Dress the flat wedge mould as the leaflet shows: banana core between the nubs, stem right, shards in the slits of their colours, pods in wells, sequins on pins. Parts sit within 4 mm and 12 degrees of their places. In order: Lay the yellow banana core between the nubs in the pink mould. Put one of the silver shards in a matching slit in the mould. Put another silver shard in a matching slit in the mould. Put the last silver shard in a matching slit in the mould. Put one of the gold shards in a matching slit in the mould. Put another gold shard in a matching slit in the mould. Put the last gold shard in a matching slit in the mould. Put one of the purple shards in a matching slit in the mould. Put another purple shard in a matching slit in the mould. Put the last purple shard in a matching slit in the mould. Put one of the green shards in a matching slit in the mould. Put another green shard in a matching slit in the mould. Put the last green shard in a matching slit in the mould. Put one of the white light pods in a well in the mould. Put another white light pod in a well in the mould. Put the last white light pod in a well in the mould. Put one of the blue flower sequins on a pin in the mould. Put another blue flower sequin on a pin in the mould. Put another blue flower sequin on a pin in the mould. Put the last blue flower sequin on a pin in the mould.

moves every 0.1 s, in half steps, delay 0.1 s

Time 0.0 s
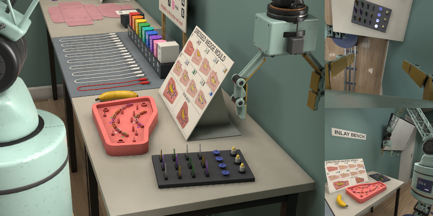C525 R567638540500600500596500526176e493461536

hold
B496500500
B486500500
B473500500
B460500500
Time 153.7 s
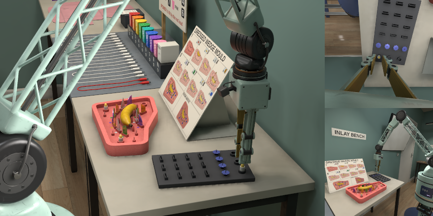C525 R556691585500600500488500599027e501510544

R502528501
R502528501
R500524500
R500518500
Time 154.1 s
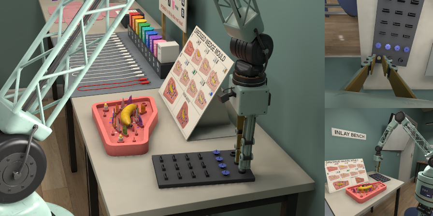C525 R557696585500600500488500599026e504513546

R500510500
hold
hold
R500500500500500500473
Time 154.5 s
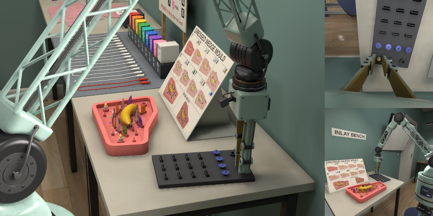C525 R556699585500600500488500599026e505514547

hold
hold
hold
hold
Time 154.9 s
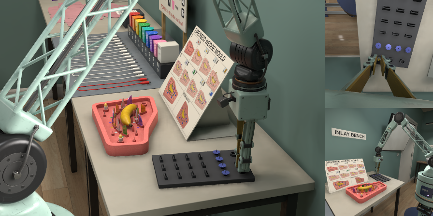C525 R556699585500600500488500599013e505514547

hold
hold
hold
R500478500
R498452504
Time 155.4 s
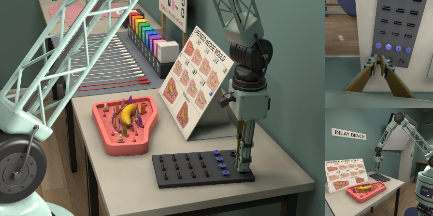C525 R556699585500600500488500599012e505514547

R491424513
R482416527500498500500
R465426552499496502500
R449450575499496502500
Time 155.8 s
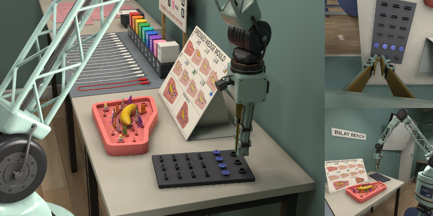C525 R555684588501600501487500599012e497506543

R442476589499496502500
R437490594499496502500
R437498594501496503500
R437502594504496502500
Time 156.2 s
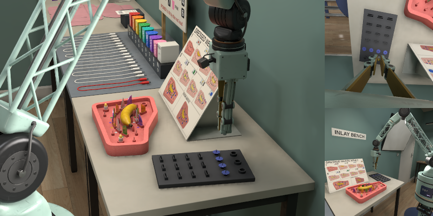C525 R543677605501600499484501599012e486504551

R437502594
R437502594504498502500
R437502594503496504500
R439502595504496502500
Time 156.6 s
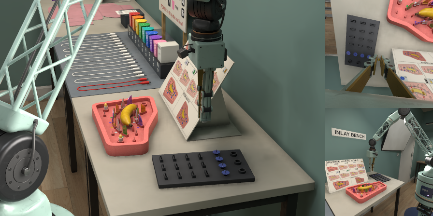C525 R531677623501600499483502598012e478507562

R437502594504496502500
R437502594504496502500
R437502594
R437502594504498502500
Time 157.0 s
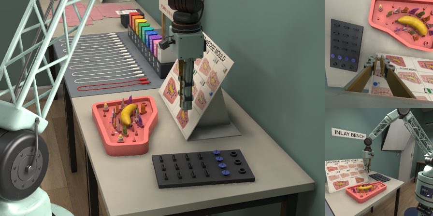C525 R516677646501600498479502598012e471511574

R437502594504496502500
R437502594504496502500
R437504594504496502500
R439502595504496502500
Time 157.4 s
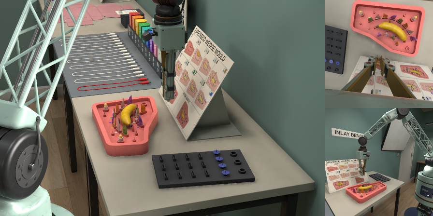C525 R504677663501600498477502597012e464517585

R437502594504496502500
R438504592504496502500
R444512584
R455520572
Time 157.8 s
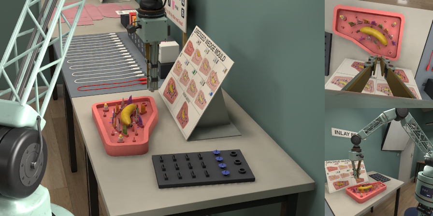C525 R489677686501600498474502597012e457525596

R473530545
R488532519
R497522505
hold
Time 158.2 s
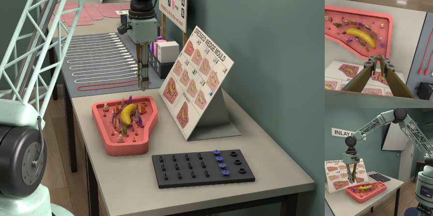C525 R483681696501600498474502597012e453532604

hold
hold
R500516500
R500532500
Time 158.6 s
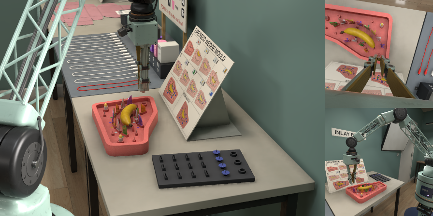C525 R483683697500600500474500597012e454532603

R502544501
R501542498
R500532500
R500520500
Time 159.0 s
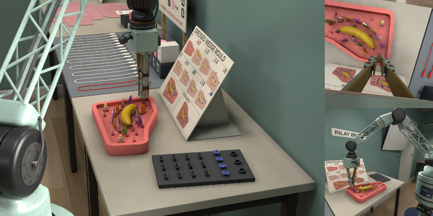C525 R483690697500600499474501597012e455536606

R500514500
R500514500
R500512500
R498512499
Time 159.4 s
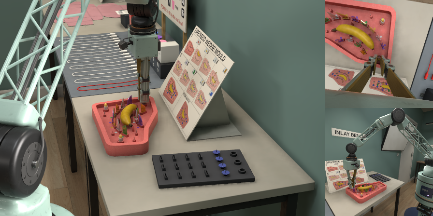C525 R483694697500600500474500597012e455538608

R498512499500498500500
hold
hold
R500500500
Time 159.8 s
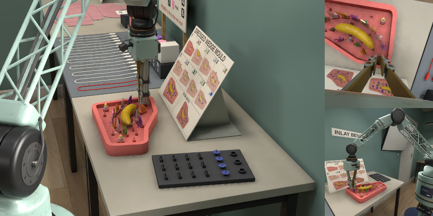C525 R483696697500600500473500596012e455538608

R500500500499500502514
hold
hold
hold
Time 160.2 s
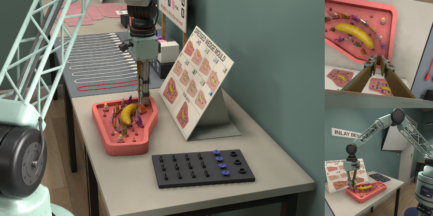C525 R483696697500600500473500596013e455539608

hold
hold
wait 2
R500478500
R501452498
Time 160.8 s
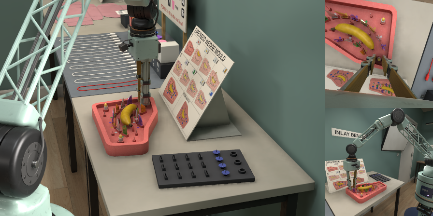C525 R483696697500600500473500596026e455538608

R507430490501502498500
R516428477
R535442448499504502500
R551464425497504501500
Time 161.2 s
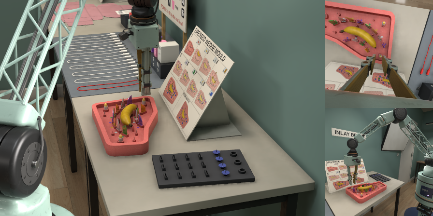C525 R484683694501600501474499597027e455530602

R563488411497506501500
R562496408
R565500405497504501500
R563500406497506501500
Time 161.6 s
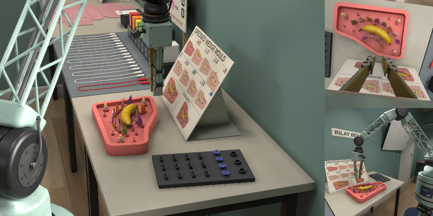C525 R494679679500600501477499597027e461521590

R563500406
R564502407496504498500
R564500407496506498500
R563500406
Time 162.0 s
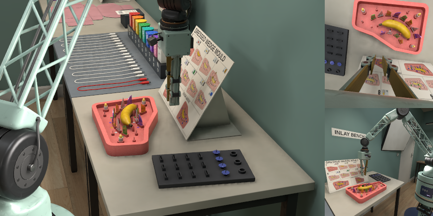C525 R510679656500600502481498598027e469514579

R563500406496504498500
R563502406496506500500
R564502407
R564502407496504498500
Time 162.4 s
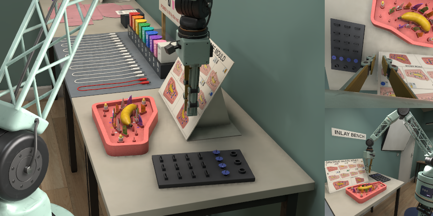C525 R523679636499600502485498599027e477509567

R562510408496504498500
R559524413
R547548434496502498500
R529562456
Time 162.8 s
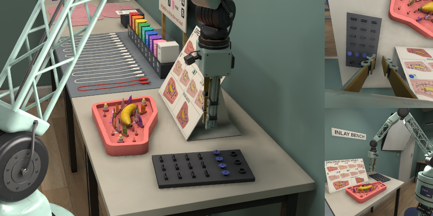C525 R537681617499600502487498599027e485507558

R514560480
R505542494
R500522500
hold
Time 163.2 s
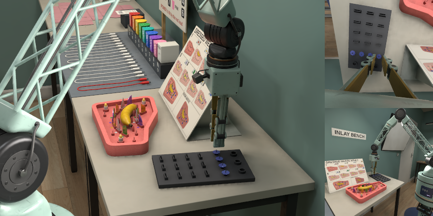C525 R541692611499600501488499599027e492513560

hold
hold
R500514500
R500528500
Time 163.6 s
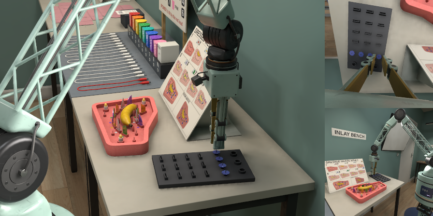C525 R541693611500600500488500599027e492513560

R500532500
R498526499
R500514500
hold
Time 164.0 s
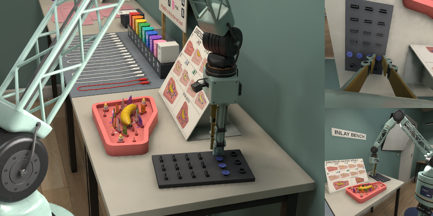C525 R541698611500600500488500599026e495517563

hold
R500500500500500500491
hold
hold
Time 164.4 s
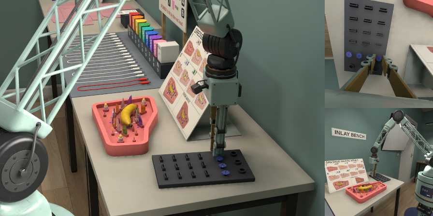C525 R541700611500600500488500599025e495517563

hold
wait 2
R498478499
R496452503
R481428511500498500500
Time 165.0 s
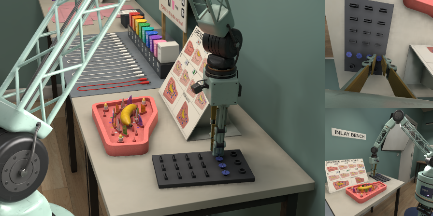C525 R541699611500600500488500599022e494516563

R465422525
R439436541497496501500
R423458555497496501500
R412484563499496502500
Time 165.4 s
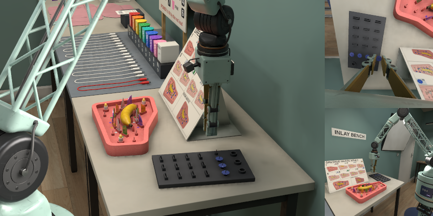C525 R533683616501600501486499599022e483507559

R408492563499496502500
R407500565501494503500
R407502565
R409502566503496504500
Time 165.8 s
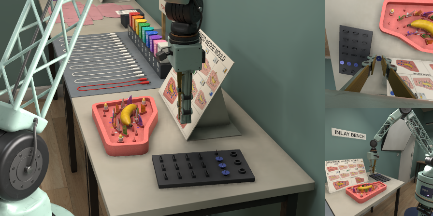C525 R516680628502600499483501599022e471506566

R409500566503496504500
R408500563503496504500
R408502563503496504500
R408502563503496504500
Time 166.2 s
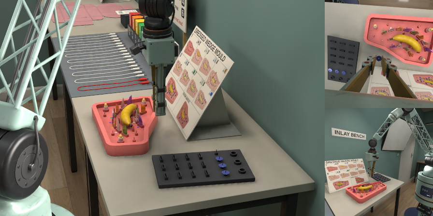C525 R496680642502600499480501598022e459507574

R407500565503496504500
R409500566503496504500
R410502564503496504500
R410504564503496504500
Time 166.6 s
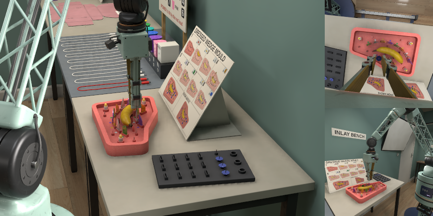C525 R476680655502600499478501597022e448509581

R410504564503496504500
R417510559501496503500
R431518548
R458528530
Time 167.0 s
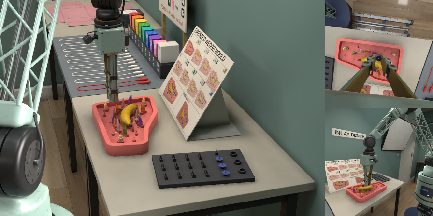C525 R457680669501600499475501597022e438513589

R482532513
R498522504
R503508499
hold
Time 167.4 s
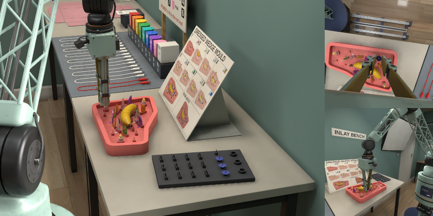C525 R449686675501600499474501596022e435517594

hold
R499512502
R499526502
R500534500
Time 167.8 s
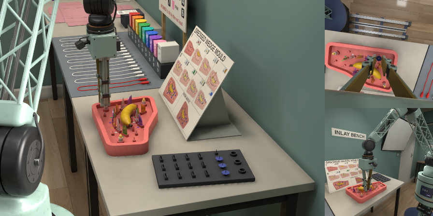C525 R449687674500600500474500597022e435518594

R500530500
R500524500
R500520500
R500514500
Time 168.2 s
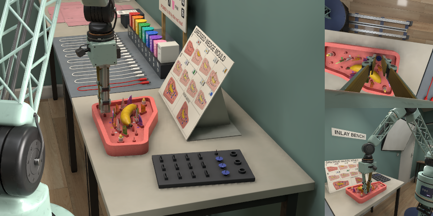C525 R449694675500600499474501597022e436521598

R500512500
R500512500
R500510500
R500506500
